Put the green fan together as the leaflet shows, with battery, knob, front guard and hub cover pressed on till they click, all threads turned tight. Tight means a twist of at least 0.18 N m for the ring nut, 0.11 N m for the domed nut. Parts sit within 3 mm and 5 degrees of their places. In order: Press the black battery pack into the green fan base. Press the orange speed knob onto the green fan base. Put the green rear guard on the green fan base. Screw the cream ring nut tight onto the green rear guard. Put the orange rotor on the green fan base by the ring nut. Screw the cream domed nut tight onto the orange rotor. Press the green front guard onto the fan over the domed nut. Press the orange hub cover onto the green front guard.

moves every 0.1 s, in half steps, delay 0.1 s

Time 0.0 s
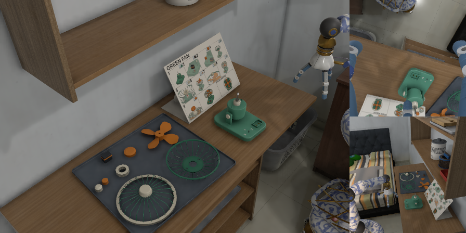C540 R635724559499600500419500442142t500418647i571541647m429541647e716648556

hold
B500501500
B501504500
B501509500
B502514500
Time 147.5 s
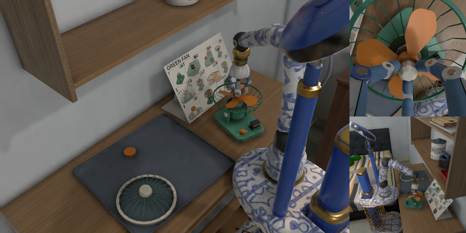C540 R561749584500600500578500437029t500478646i519512647m480511646e593653517

R502500500500410500500
R500500500500398500500t500497500e517504509
R500500500500396500500
R500500500498396502500
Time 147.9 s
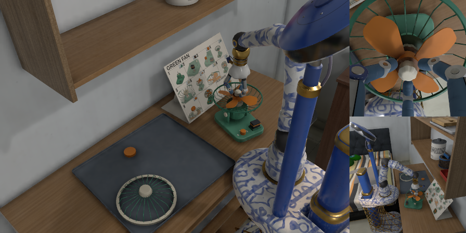C540 R561749584500600500600500500038t500473646i523514647m477514646e595653518

R500500500498394502500
R500500500500394502500
R500500500500394500500e519504509
R500500500500394500500
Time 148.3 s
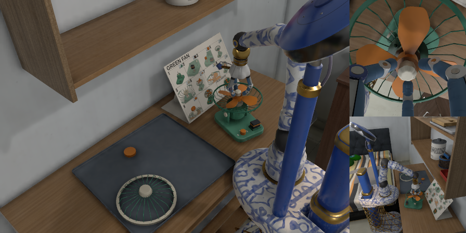C540 R561749584500600500571500571038t500473646i524514647m476514647e598654519

R500498500500396500500
R500500500498396500500e523508512
R500500500498394500500
R500500502498394502500
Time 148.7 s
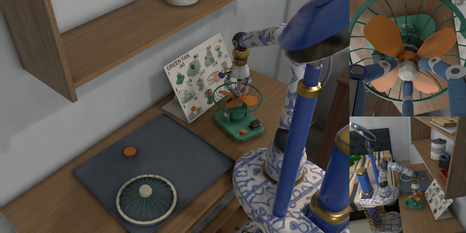C540 R561749584500600500499500600038t500473646i524514647m476514647e602655522

R500498500500396502500e531512516
R500500498500396500500
R502500500500394500500
R500500500498394500500e536520523
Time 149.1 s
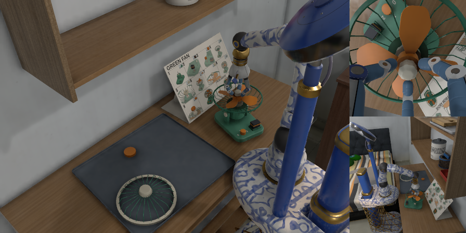C540 R561749584500600500429500570038t500473646i524514647m476514647e608658525

R500500498498394500500
R500500500498396502500
R498500500498396502500e538530529
R500500500500394500500
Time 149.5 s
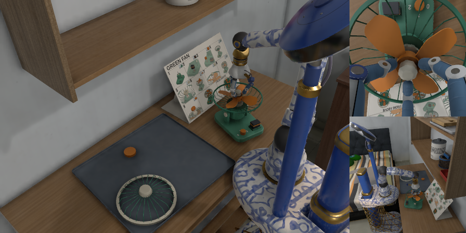C540 R561749584500600500400500498038t500473646i524514647m476514647e616662530

R500500500500394500500
R498500498500396500500e535538531
R500500500500396500500
R500500500498404500500
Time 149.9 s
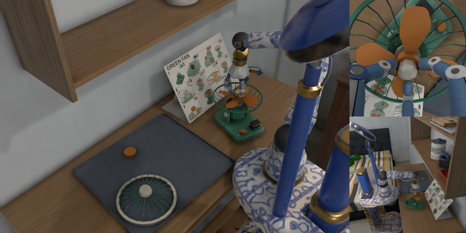C540 R561749584500600500431500428038t500473646i524514647m476514647e624669536

R500500500498420500500
R500500500500446500500
R500500500
R500500498500496500500
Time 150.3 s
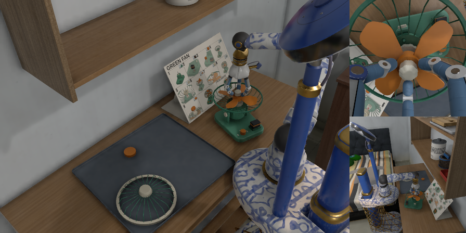C540 R561749585500600500475500403038t500473646i524514647m476514647e628676541

hold
R500500500
R500500500500500500500t500505500i495497500m505497500
Rt500510500i491495500m509494500
Rt500505498i492495497m507495497
Rt500501500i499499500m501499500
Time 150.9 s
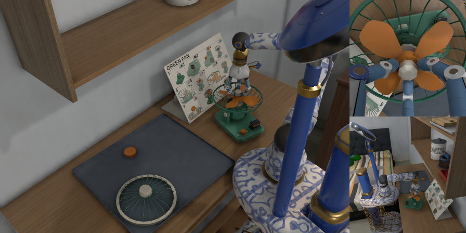C540 R561749584500600500475500403031t500477646i520512647m480512647e628676541

Rt500503499i495497498m503498499
Rt500513495i484491492m515492493
Rt500521490i473484483m526485484
Rt500518492i477486486m522487487
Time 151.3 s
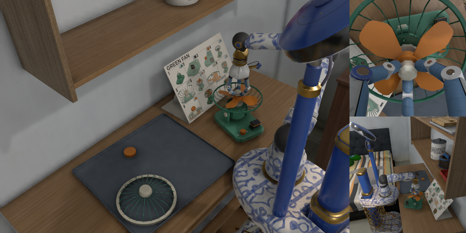C540 R561749584500600500475500403024t500480646i518510646m483510646e628676541

R500498500500514500500
R500498500500538500500i477488487m521488487
R500498500500564500500e487478485
R500498500502588500500
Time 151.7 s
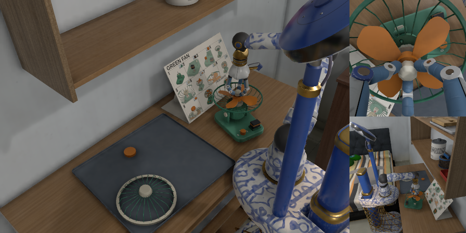C540 R561749584500600500457500410022t500481646i518509646m484510646e627674540

R500498500502600500500t500518491i476487485m523487486
R500498500500602500500t500520489i473486482m525485483
R500498500500602500500t500522488i470484480m528483481e468470474
R500498500500602498500t500523487i469484479m529483479
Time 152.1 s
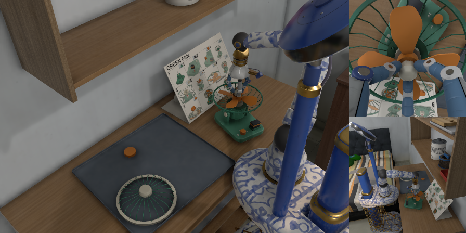C540 R561749584500600500408500462022t500481646i517509646m484510646e622667534

R500498500502604500500
R498498502502604500500e466472475
R500498502500602500500
R500498502500602498500
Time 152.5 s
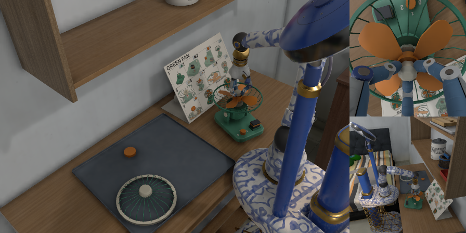C540 R561749584500600500407500537022t500481646i517509646m484509646e614661528

R500498502502604498500
R500498502502602500500e472486482
R500498502502602500500
R500498502500602498500
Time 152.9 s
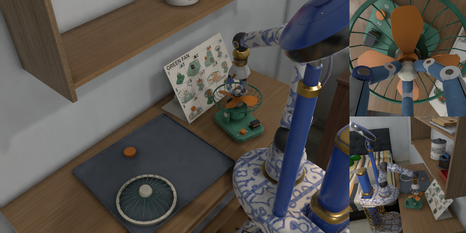C540 R561749584500600500459500591022t500481646i517509646m484509646e607657524

R500498502500602498500
R500498502500604500500e481494487
R500498502502604500500i470486480
R500498502500602498500
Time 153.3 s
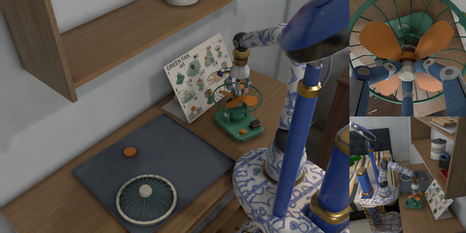C540 R561749584499600500535500594022t500481646i517509646m483509646e601655521

R500498500500602498500
R500498502500602498500
R500498502500602498500e490496495
R500498500500602498500
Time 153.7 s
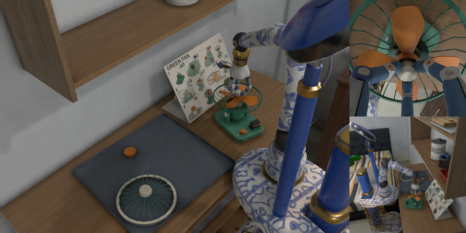C540 R561749584500600500590500543022t500481646i516509646m483509646e597654519

R500498500500594500500
R500498502500578500500
R500498502500552500500i468488480m528480479
R500498502500524498500i467490479m525478479
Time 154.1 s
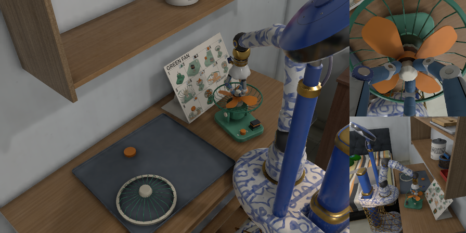C540 R561750584499600500598501482022t500481646i518507646m487513645e595653518

Ri466491479m524475479
R500498502500502500500
Ri466492479m523474479
hold
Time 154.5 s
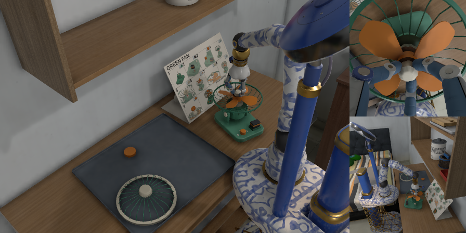C540 R561750584500600500597500476022t500481646i518506646m487514645e594653518

R500498502500504500500i465493479m522473479
R500498502500514500500
R500498502500522500500i465494480m522471479
R500498502500524500500
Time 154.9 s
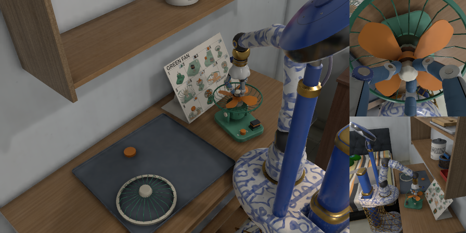C540 R561750584500600500595500470022t500481646i518506646m488514645e594653517

R502498502500520500500t501523487i465496480m520469479
Rt501523487m519467478
Rt501524486i464498480
Rt501524486i465499480m519465477
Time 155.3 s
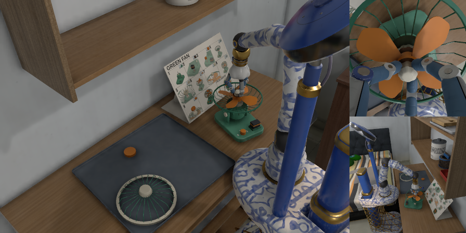C540 R561750585500600501592501460022t500481646i517505645m487516646e594653517

Rt501524486i466500481m519465477
R498496496t500513494i483500492m515482489
Rt500499500i501500500m502500500
Ri502501500m501501500
R500496496t500498500i502501500m499500500
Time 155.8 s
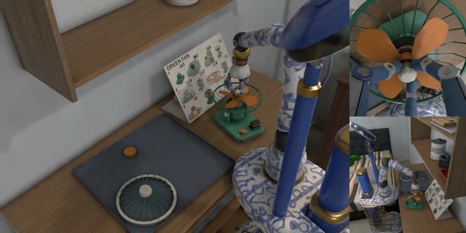C540 R561749585500600500592500460024t500480646i518505646m486517646e594653518

R500490498t500498500i501502500m498500500
R498478496t500498500i501502500m497500500
R485466483500498500500t500491500i507507500m490501500
R465456461500494500500t500486500i512512500m486502500
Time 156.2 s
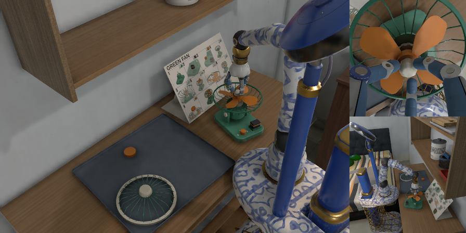C540 R561746584500600500592500460029t500477646i520507646m484518646e593652516

R443458436500488500500m486502500
R425470416498480500500m491501500
R416484404498476500500m495500500
R414494401500474500500
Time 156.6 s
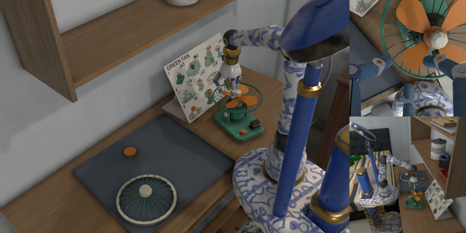C540 R547738569500600501596500470056t500464646i532518646m470519646e590649506

R412502399500474500500
R410508401498472500500
R410512401498472500500
R412514401498472500500e485504517
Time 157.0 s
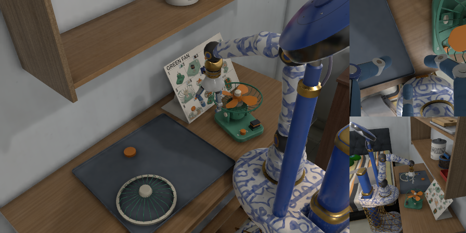C540 R527739547500600501600500490057t500464646i532518646m468519646e587648498

R412516401498472500500t500499500
R412520403498472502500
R410524403498472502500
R410524403498474502500
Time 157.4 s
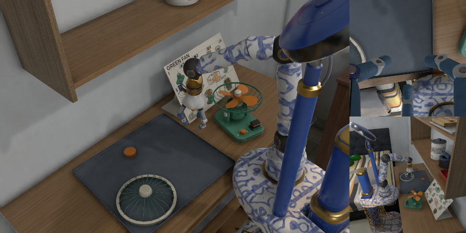C540 R508743526501600501599499511058t500463646i532518646m468519646e582650504

R412526403498474502500e426528530
R412530401498474502500e414528503
R412532401500474502500e408528479
R410536405500474502500e407532463
